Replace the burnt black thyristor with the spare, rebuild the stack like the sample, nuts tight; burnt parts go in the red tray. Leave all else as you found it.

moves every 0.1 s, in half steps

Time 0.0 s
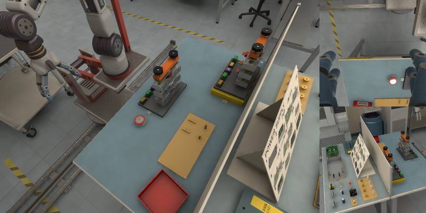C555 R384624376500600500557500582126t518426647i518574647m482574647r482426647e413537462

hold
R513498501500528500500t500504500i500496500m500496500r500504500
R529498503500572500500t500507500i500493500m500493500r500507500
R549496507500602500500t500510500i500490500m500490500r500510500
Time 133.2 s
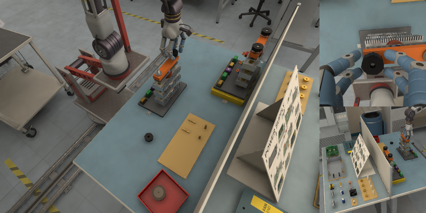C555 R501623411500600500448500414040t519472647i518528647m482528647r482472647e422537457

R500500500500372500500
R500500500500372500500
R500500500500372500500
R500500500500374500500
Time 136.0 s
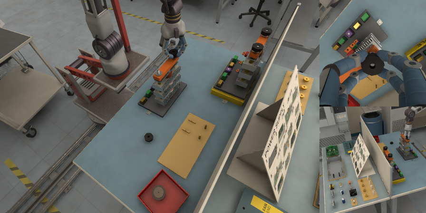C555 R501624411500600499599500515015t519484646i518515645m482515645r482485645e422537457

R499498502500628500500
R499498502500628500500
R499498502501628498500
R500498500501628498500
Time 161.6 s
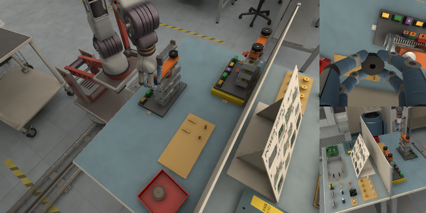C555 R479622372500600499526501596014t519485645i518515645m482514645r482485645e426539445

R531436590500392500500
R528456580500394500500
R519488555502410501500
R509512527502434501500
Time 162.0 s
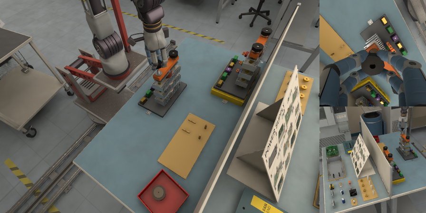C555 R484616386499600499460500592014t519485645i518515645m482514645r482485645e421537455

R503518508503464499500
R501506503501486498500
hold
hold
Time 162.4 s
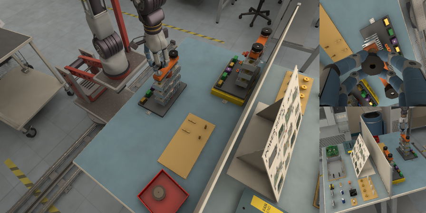C555 R484617386500600500450500587014t519485645i518515645m482514645r482485645e421537455

R498506499
R498512499
R500518500
R500520500
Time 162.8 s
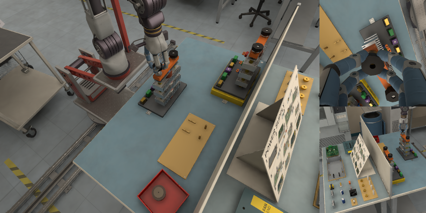C555 R484620386500600500450500587014t519485645i518515645m482514645r482485645e421537454

R500522500
R500520500500508500500
R500512500500550500500
R500504500500596500500
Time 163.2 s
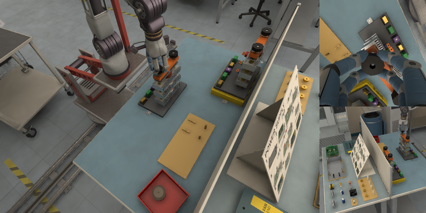C555 R484623386500600500471500596014t519485645i518515645m482514645r482485645e422537454

R500500500500622500500i501479491m501480491r501522490
R500500500502628501500
R500502500502628501500
R500502500500628500500
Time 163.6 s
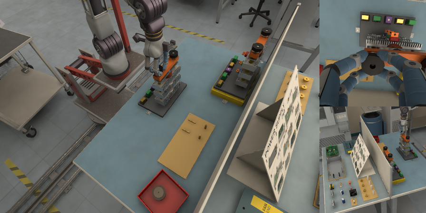C555 R484623386500600500556500583014t519485645i518515645m482515645r482485645e422537453

R500500500500628500500
R500500500500628500500
R500502500500628500500
R500502500500628500500
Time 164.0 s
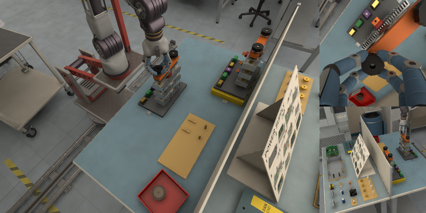C555 R484623386500600500600500508014t519485645i518515645m482515645r482485645e422537454

R500500500500628500500
R500500500500628500500
R500502500500628500500i501479491m501480491r501522490
R500502500501628498500i501479491m501480491r501522490
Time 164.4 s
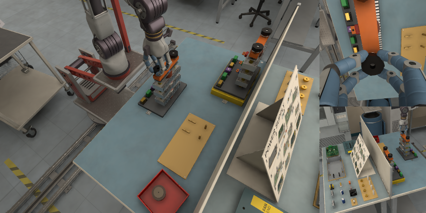C555 R484623386500600500568500427014t519485645i518515645m482515645r482485645e422537454

R500500500501628498500i501479491m501480491r501522490
R500500500500628500500i501479491m501480491r501522490
R500502500500628500500
R500502500500628500500
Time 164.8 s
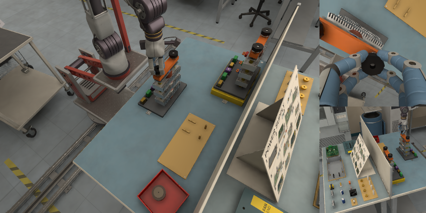C555 R484623386500600500486500401014t519485645i518515646m482515645r482485645e422537454

R500500500500628500500
R501500498500626500500
R501502498500626500500i501479491m501481491r501521490
R500502500500628500500
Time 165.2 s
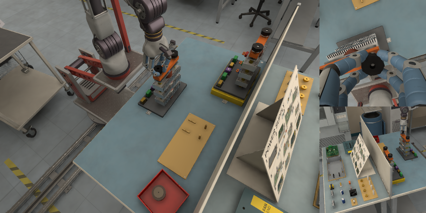C555 R484623386500600500414500449014t519485645i518515646m482515645r482485645e422537454

R500500500500628500500
R500502500500628500500t499510496i501484494m501485494r501517493
R500502500500628500500t500504499i500494498m500495498r500506498
R500502500500620500500t500499500i500501500m500500501r500499500
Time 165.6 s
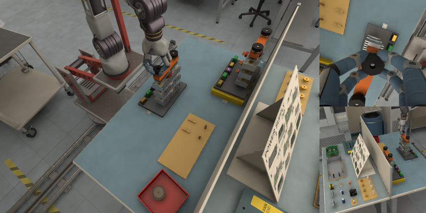C555 R484623386500600499406500535015t519485646i518516646m482515645r482484646e422537454

R500502500500578500500m500501500
R500502500500532500500
hold
hold
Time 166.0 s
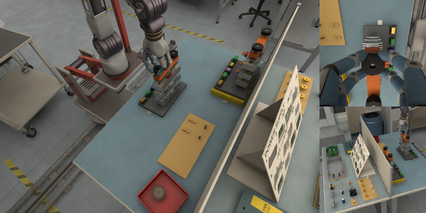C555 R484623386500600499417500556018t519483646i518517646m482517645r482483646e422537454

R500500500502496501500t500499500i500501500m500500499r500499500
R500500500502486501500t500495500i500506500m500505500r500495500
R500500500500448500500t499489500i500512500m500511500r500489500
R500500500498408499500t499488500i500513500m500513501r500487500
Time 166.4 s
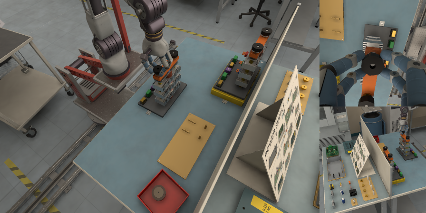C555 R484623386500600500406500535032t519476646i518524646m482523645r482477646e422537454

R500498500500384500500t499493501i500507501m500508501r500492501
R500500500500376500500t500498501m500503501r500498501
R500500500500374500500i500499501
R500500500500372500500i500499500
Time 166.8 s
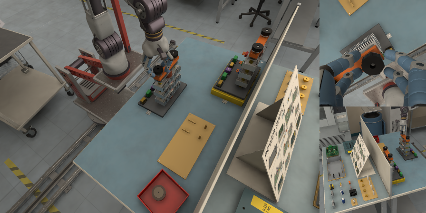C555 R484623386500600500413500451041t518472647i518529647m482528646r482472647e422537454

R500500500500372500500
R500500500500372500500
R500500500500374500500
R501500498500372500500
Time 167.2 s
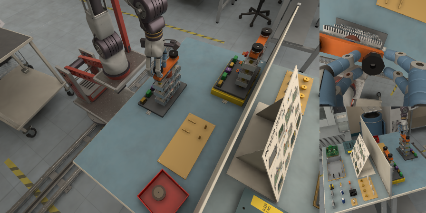C555 R484623386500600500483499401040t518472647i518528647m482528646r482472647e422537454

R500500500500372500500
R500500500500372500500
R500500500500374500500
R500500500500372500500
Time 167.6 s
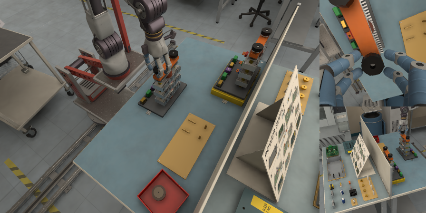C555 R484623386500600499567500426040t518472647i518528647m482528646r482472647e422537454

R500500500500372500500
R500500500500372500500
R500500500500374500500
R500500500500372500500
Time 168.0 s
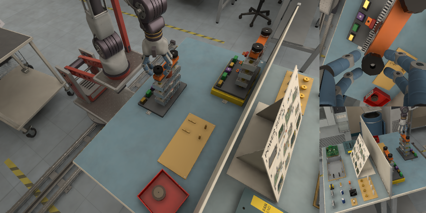C555 R484623386500600500600500506040t518472647i518528647m482528646r482472647e422537454

R500500500500372500500
R500500500500372500500
R500500500500372500500
R500500500500372500500t500502500i500498500m500499500r500502500
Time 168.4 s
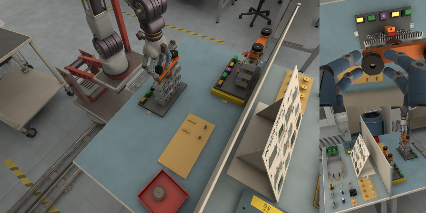C555 R484623386500600500557500582040t518472647i518528647m482528646r482472647e422537454

R500500500500374500500t500505500i500495500m500495500r500505500
R500500500498382499500t500509500i500491500m500492500r500509500
R500500500498422499500t500510500i500489500m500489500r500510500
R500500500500476500500t500505500i500495500m500495500r500505500
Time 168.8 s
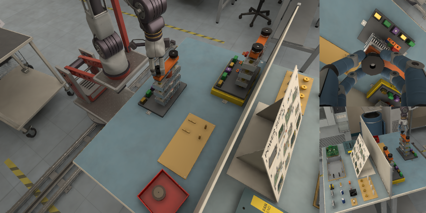C555 R484623386500600500494500600022t518481647i518519647m482520647r482481647e422537454

R500500500500544500500t500504500i500495500m500495500r500504500
R500500500500596500500t500504498i500495498m500496498r500505498
R500500500500622500500t500510496i500486495m500487495r500514495
R500500500502626501500t500515493i500479491m500479491r500522490
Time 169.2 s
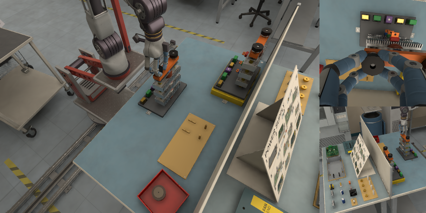C555 R484624386500600500556500583017t519483646i518516646m482517646r482484646e422537454

R500500500500628500500t500517493i500477489m500477490r500524489
R500498500500628500500t500518492i500475488m500475488r500525488
R500498500500628500500t500518492i500474487m500475488r500525488
R500498500500628500500i500475488r500524488
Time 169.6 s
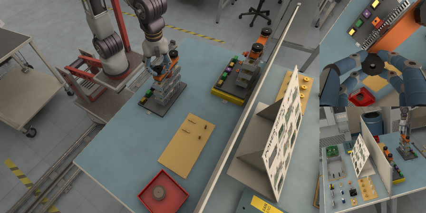C555 R484624386500600500600500508014t519485645i518515646m482516645r482486645e422537454

R500498500500628500500t499516493i500476489m500477489r500523489
R500498500500628500500t499515493i500477489m500478490r500522490
R500498500501628498500t499515494i500478490m500479491r500521491
R500498500501628498500
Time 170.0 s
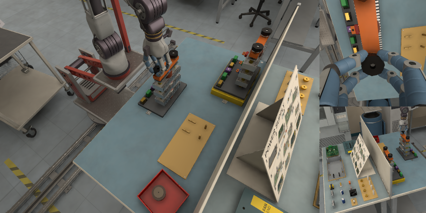C555 R484624386500600500569499427015t519485646i518515646m482516645r482485645e422537454

R500498500500628500500t499514494i500479490m500480491r500520491
R500498500502628501500i500480491m500481492r500519491
R500498500500628500500t499513494i500481491m500482492r500518492
R500498500500628500500i500481492
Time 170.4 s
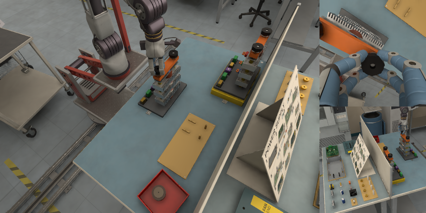C555 R484624386500600500486500401015t519485646i518515646m482516645r482485646e422537453

R500498500500628500500t499513495i500482492m500483493
R500498500500628500500r500517493
R500498500500628500500
R500498500500628500500
